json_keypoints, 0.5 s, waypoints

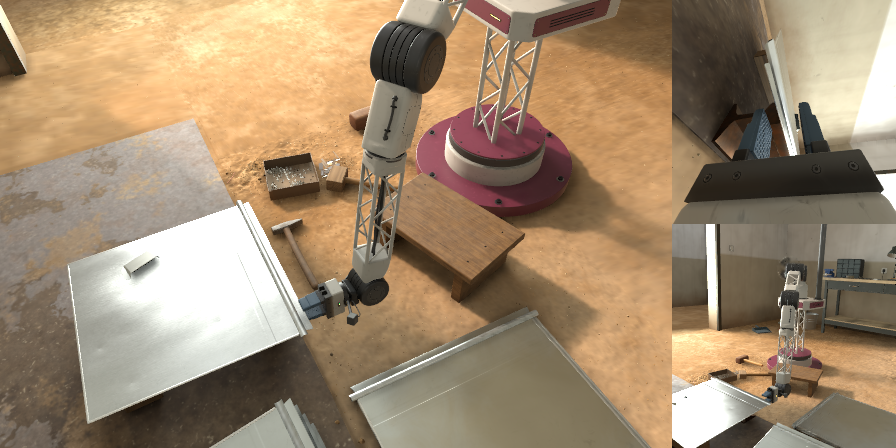R 899 389 137, 100 0 0, 0 0 100, 36. Camera 1109 1221 1321, -25 -65 -71, -91 41 -6
{"arm": {"points": [779.4, 389.2, 136.7, 899.4, 389.3, 108.5, 899.3, 389.4, 165.0]}}

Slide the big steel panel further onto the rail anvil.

{"arm": {"points": [817.2, 387.9, 137.4, 937.2, 388.2, 109.0, 937.2, 388.2, 165.5]}}
